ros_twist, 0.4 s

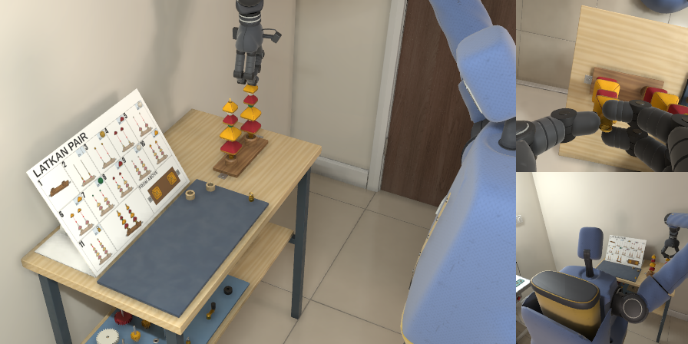R 788 -340 989, -1 -3 -100, -14 99 -3, 1, tips 0 -13 158, 15 10 160, -15 11 160. Base. Camera -3 1176 1945, 36 -71 -60, -89 -46 1

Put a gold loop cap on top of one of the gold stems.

twist: {linear: {x: 0.000, y: 0.000, z: -0.003}, angular: {x: 0.00, y: 0.00, z: 0.00}}
gripper: {position: 0.019}
thumb: {thumb_x: 0.000, thumb_y: -0.025, thumb_z: 0.002}
index: {index_x: 0.000, index_y: 0.030, index_z: 0.002}
middle: {middle_x: 0.000, middle_y: 0.028, middle_z: 0.001}
cmd_vel: {linear: {x: 0.000, y: 0.000}, angular: {z: 0.000}}
